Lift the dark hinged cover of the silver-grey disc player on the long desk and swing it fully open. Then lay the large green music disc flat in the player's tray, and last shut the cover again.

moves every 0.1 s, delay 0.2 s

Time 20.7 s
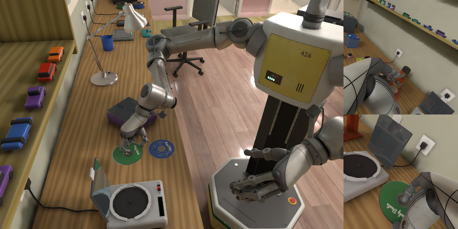C539 R468689425507599490414501449028t515520622i517580624m507548568r489546561e490632536 L545624351421548539542496590104t509510633i525388635m507387635r489387631e661656345

R510499451501497499500e498507449
R508499451e501507450
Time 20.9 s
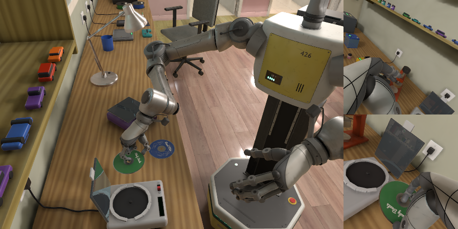C539 R470689415508599490415502448028t515520622i517580624m507548568r489546561e488635526 L545624351421548539542496590104t509510633i525388635m507387635r489387631e661656345

R507501451500498500500
R505502452500498500500
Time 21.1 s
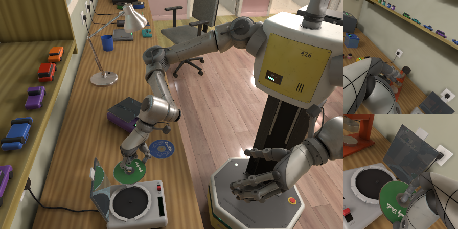C539 R472689401509599492416503446028t515520622i517580624m507548568r489546561e488637509 L545624351421548539542496590104t509510633i525388635m507387635r489387631e661656346

R504507461499498500500
R502515474
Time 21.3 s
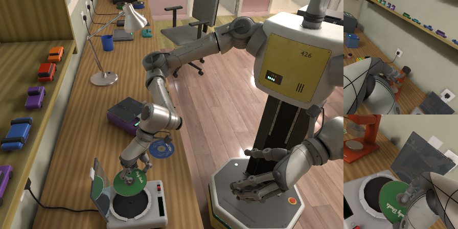C539 R473690393510599492417504445028t515520622i517580624m507548568r489546561e488638503 L545624351421548539542496590104t509510633i525388635m507387635r489387631e662656346

R500518487
R500515496
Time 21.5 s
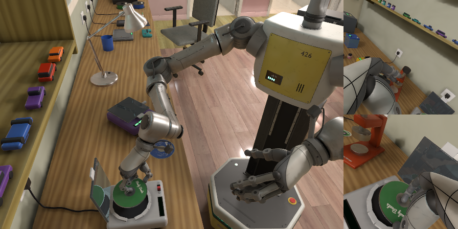C539 R474692384510599493418504444028t515520622i517580624m507548568r489546561e490639494 L545624351421548539542496590104t509510633i525388635m507387635r489387631e662656346

R500510501
hold
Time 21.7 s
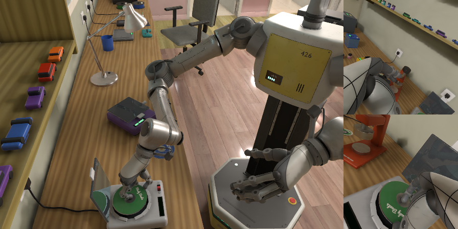C539 R474696382510599492418504443028t515520622i517580624m507548568r489546561e492642491 L545624351421547539542496590104t509510633i525388635m507387635r489387631e662656345

L501499501
hold
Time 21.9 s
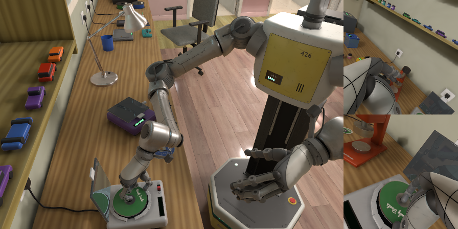C539 R474698382510599492417504444028t515520622i517580624m507548568r489546561e492643491 L545624351421547539542496590104t509510633i525388635m507387635r489387631e662656346

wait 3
R500500502
hold
R500499501
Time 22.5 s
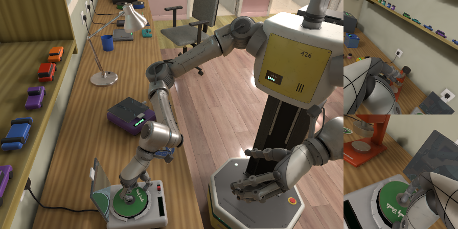C539 R474698382510599492417503444028t515520622i517580624m507548568r489546561e492643491 L545624351421547539543496590104t509510633i525388635m507387635r489387631e662656346

hold
hold
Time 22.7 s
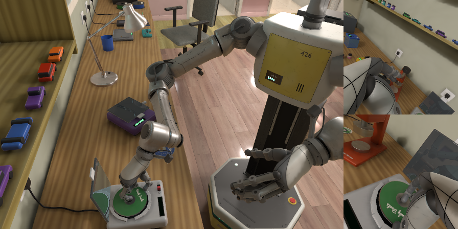C539 R473698382510599492417503444028t515520622i517580624m507548568r489546561e492643491 L545624351421547539543496590104t509510633i525388635m507387635r489387631e662656346

R502500501
R502501501
R502502501
R501502500
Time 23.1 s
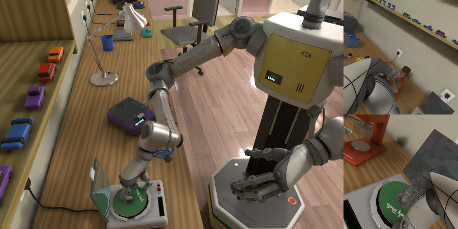C539 R474698382510599492417503444028t515520622i517580624m507548568r489546561e492643491 L545624351421547539543496590104t509510633i525388635m507387635r489387631e662656346

R501502500
R501501501
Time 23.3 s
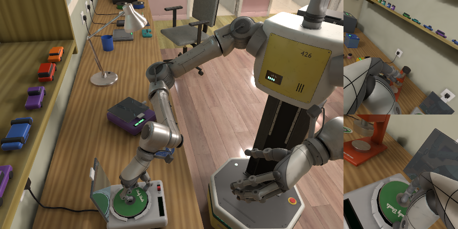C539 R474699382510599492417503444028t515520622i517580624m507548568r489546561e493644491 L545624351421547539543496590104t509510633i525388635m507387635r489387631e662656346

R500500502
hold
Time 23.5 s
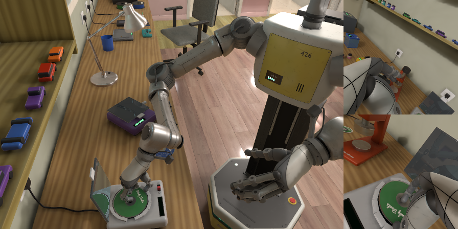C539 R474700382510599492417504444028t515520622i517580624m507548568r489546561e493644491 L545624351421547539543496590104t509510633i525388635m507387635r489387631e662656346

R500499501
hold
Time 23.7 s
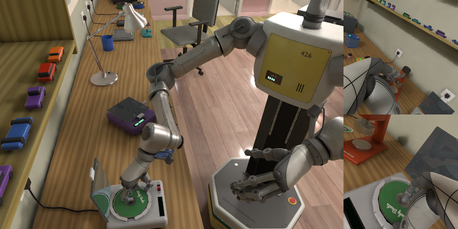C539 R474700382510599492417504444028t515520622i517580624m507548568r489546561e493644491 L545624351421547539543496590104t509510633i525388635m507387635r489387631e662656346

Rt502509499i500491497
Rt501503500i500497499
Rt500499500i500501500
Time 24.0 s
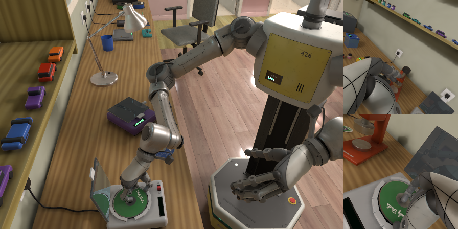C539 R474700382510599492417503444028t515520622i517580624m507548568r489546561e493644491 L545624351421547539543496590104t509510633i525388635m507387635r489387631e662656346

hold
Rt500498500i500502500
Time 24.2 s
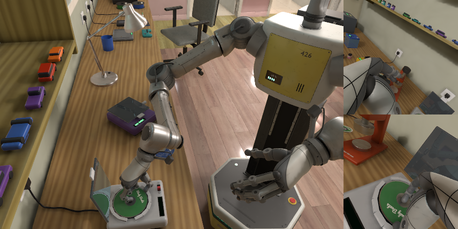C539 R474700382510599492417503444028t515520623i517580624m507548568r489546561e493644491 L545624351421547539543496590104t509510633i525388635m507387635r489387631e662656346

Rt500497502i500504501m500499503r500499503
Rt500499501m500500506r500499506
